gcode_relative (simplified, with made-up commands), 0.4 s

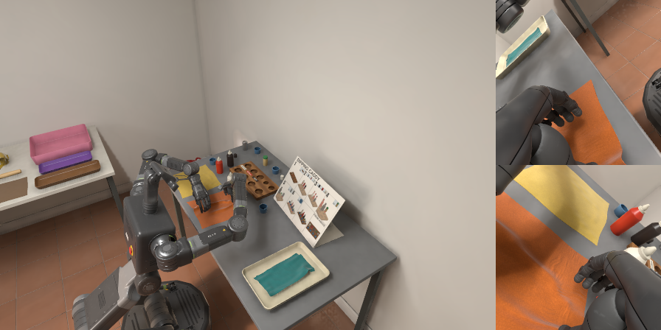R 542 149 45, 0 0 -100, 0 100 0, 59, tips 15 10 124, 21 84 126, 4 84 126, -13 85 122, -28 86 109. L 359 158 47, 0 -3 -100, 0 100 -3, 65, tips 15 -7 124, 21 -87 125, 4 -87 125, -13 -87 122, -28 -89 109. Base. Camera -29 -1149 1281, 39 72 -58, 87 -49 -2

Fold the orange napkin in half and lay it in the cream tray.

T1 G91 G1 X0.0 Y-0.9 Z-3.7 A0.0 B0.0 C0.0 S49.8
T1 M100 (thumb) 0.4 6.2 0.0
T1 M100 (index) 0.1 -3.1 0.0
T1 M100 (middle) -0.1 -3.3 0.0
T1 M100 (ring) 0.0 -2.6 0.0
T1 M100 (little) -0.1 -3.5 0.2
T2 G91 G1 X-0.1 Y1.2 Z-4.1 A0.0 B0.0 C0.0 S68.3
T2 M100 (thumb) 0.0 1.9 0.0
T2 M100 (index) 0.1 -1.4 0.0
T2 M100 (middle) -0.1 -1.4 0.0
T2 M100 (ring) 0.0 -2.7 0.0
T2 M100 (little) 0.1 -1.2 0.1
